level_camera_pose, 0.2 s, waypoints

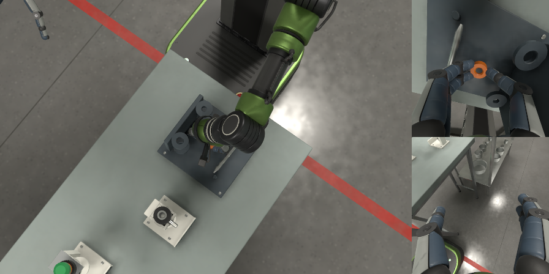R -477 1169 527, -12 61 -78, -99 -2 14, 126, tips 0 -75 146, 12 74 147, -12 74 147. L 12 1270 260, 0 100 0, -94 0 35, 19, tips 0 18 143, 12 -19 146, -12 -18 146. Base. Camera 1309, 0 98 21, 100 0 0
R381792382488561422401498514126t500500500i500500500m500500500 L503817315500600500406500535019t500500500i500500500m500500500 B500500500

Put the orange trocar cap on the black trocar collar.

L503805315500600500406500535004t500476488i500522491m500522491
